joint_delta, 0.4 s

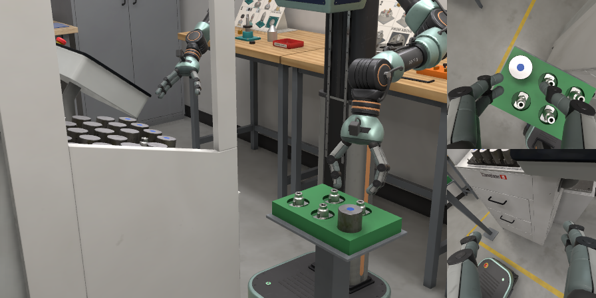R joints -48 64 112 135 -10 3, 372 -327 92, 65 49 -57, 53 -84 -12, 126, tips 0 -75 146, 12 74 147, -12 74 147. L joints 1 55 81 47 -67 110, 483 606 99, 30 17 -94, 44 -90 -2, 57, tips 0 38 145, 12 -36 146, -12 -36 146. Torso joints 893. Base. Camera 1365 1428 620, -52 -78 -35, -83 56 -3

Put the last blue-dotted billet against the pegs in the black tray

R499500501502500497500 L561452449420511560501t500500500i500500500m500500500 B500500500
